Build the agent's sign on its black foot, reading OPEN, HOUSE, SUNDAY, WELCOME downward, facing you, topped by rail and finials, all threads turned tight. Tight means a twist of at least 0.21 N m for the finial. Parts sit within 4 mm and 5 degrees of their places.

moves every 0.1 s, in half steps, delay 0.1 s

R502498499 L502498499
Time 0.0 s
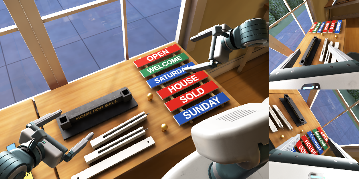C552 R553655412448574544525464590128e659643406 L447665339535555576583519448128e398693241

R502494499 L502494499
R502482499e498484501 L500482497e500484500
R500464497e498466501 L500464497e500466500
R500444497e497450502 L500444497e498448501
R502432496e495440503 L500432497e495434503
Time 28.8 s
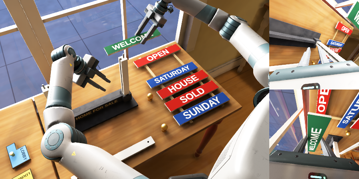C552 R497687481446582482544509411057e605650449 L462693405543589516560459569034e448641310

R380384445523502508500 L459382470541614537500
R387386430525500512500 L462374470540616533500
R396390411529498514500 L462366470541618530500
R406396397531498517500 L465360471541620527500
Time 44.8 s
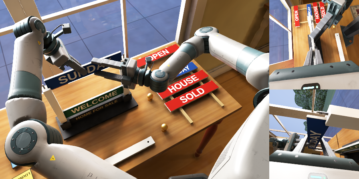C552 R456658401404500530500600500057e579660441 L447660395539590521548500413009e441619300

hold
hold
R500498497501500502519
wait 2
L502498496
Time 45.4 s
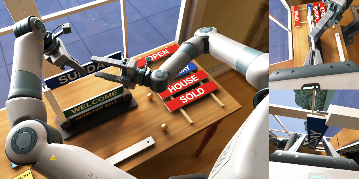C552 R456658400404500530500600500076e579660441 L447660395539590521549500413009e441619300

hold
hold
R512498489
R531500471499500498500
R547518455495498493500
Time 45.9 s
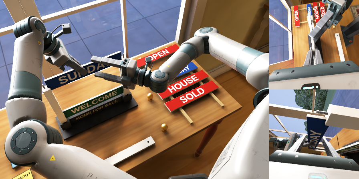C552 R457658399404500530500600500076e579661441 L447660395539590521549500413009e441619300

R554550445489494481500e509510499
R552586449483488468497e521502505 L503510498
R542618458473482455500e529486514 L502536499
R540638467468478447500e539474521 L502570499
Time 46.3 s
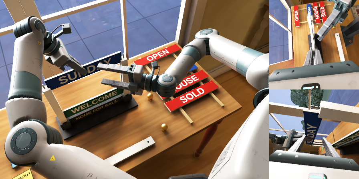C552 R465670392404515524514599492073e582662441 L447662395538590521549500413009e441620299

R546642472464476442500 L502600499
R570636478462478439500 L500620497
R596622487462480439500 L500632497e500570497
R620602504463484443500 L500630497
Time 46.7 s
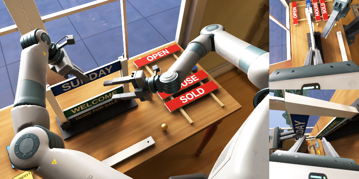C552 R472689388411544509542588479073e591656446 L447677395539590521549499413009e440630298

R638582526463490448500 L500622497
R647564549465498454500 L502604496
R650550564467504460500 L503578498
R648540572469508463500e649428510 L502552496
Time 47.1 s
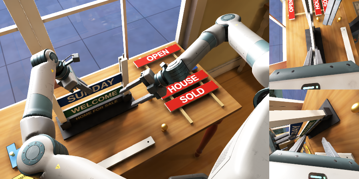C552 R493703393426567494565568466073e611646451 L447696395539590521549499413009e441639297

R648534575469512466500e646428500 L500526497
R647530577467514467500
R646528579465518471500
R642526581464520474500
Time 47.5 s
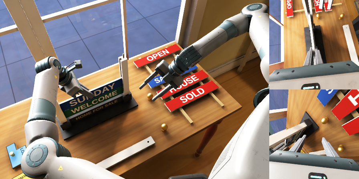C552 R517709405439578485573548452073e635635449 L447700395539590521549500413009e441641297

R640524580463522479500
R638524582461522483500
R638526582462524488500
R635526584461526490500
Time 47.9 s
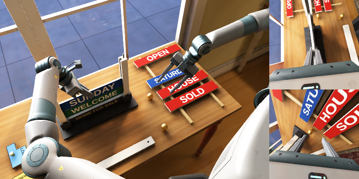C552 R539714419446581476571528435073e658631442 L447700395539590521549500413009e441641298

R630528585464528494500
R627530584465530495500
R623532585469530497500
R611528578473528500500
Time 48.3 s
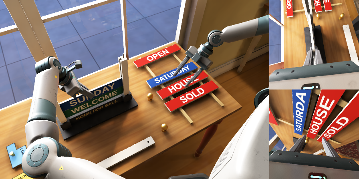C552 R560719433445577468561511421073e672629434 L447700395539590521549500413009e441641298

R590524566478522501500
R564516546486516500500
hold
hold
